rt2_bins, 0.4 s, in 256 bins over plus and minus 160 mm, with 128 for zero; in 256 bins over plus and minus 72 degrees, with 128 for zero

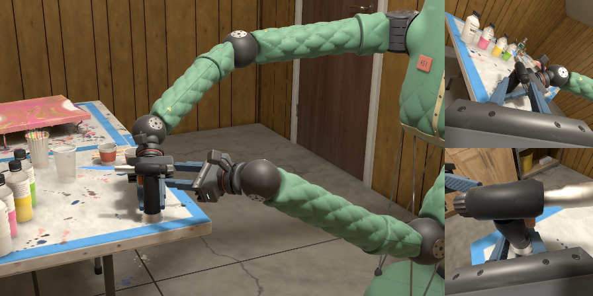R 1040 58 41, 23 76 -60, 96 -29 0, 38. L 995 108 126, 65 -75 -11, -65 -63 42, 42. Camera 1387 1269 629, -38 -86 -34, -92 40 0

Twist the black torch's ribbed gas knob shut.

0 128 127 128 128 128 128 255 127 110 130 104 140 158 158
